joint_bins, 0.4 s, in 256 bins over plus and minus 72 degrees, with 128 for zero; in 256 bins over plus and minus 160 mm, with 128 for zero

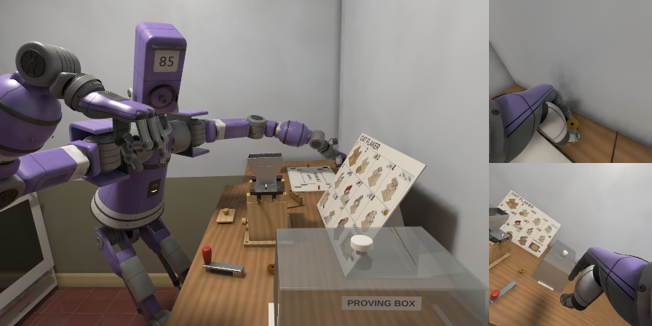R joints 112 75 -36 102 95 -86 4, 487 -340 319, 19 9 -98, 89 41 20, 17, tips 15 24 124, 15 69 125, 7 43 74, -10 40 66. L joints 117 75 -105 52 70 -39 82, 540 711 15, 40 -7 -91, -18 -98 -1, 12, tips 15 -26 125, 15 -62 126, 6 -44 69, -10 -41 61. Torso joints 370. Base. Camera 911 -657 437, -55 79 -25, 83 56 -6

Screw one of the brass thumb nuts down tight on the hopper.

128 128 128 128 128 128 128 44 128 128 128 128 128 128 128 128 128 128 128 128 133 130 131 131 126 122 125 0 128 129 128 128 128 128 128 128 125 128 128 127 128 128 128 128
